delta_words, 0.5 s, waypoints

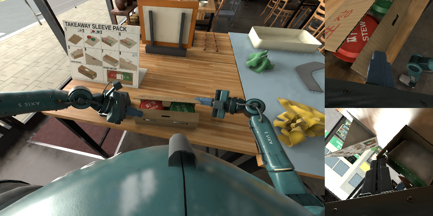R 157 429 381, -84 29 46, -6 79 -61, 1. L -92 421 299, 75 64 16, 21 0 -98, 0. Base. Head 7 52. Camera 506, 0 79 62, 100 0 0

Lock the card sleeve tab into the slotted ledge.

R down 8 near 6 tipaway 18 tipright 2 close 1 L left 1 down 3 away 1 tipaway 0 B500500500
